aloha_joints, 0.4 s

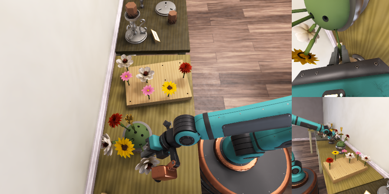R joints -17 -18 127 27 28 -107, 569 207 165, 60 41 -69, -72 -9 -68, 10. Base. Camera 484 285 888, 18 -42 -89, -97 -22 -9
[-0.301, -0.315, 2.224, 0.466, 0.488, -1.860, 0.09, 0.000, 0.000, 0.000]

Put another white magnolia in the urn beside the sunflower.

[-0.258, -0.299, 2.229, 0.530, 0.487, -1.949, 0.00, 0.000, 0.000, 0.000]
